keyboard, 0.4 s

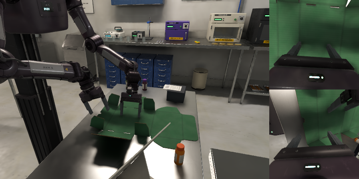R -194 472 763, 33 94 -8, 92 -34 -21, 95. L -31 526 802, -9 93 -37, -97 0 24, 91. Base. Camera 544, -1 42 91, 100 1 0

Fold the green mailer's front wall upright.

R> d6 f33 w2 q1
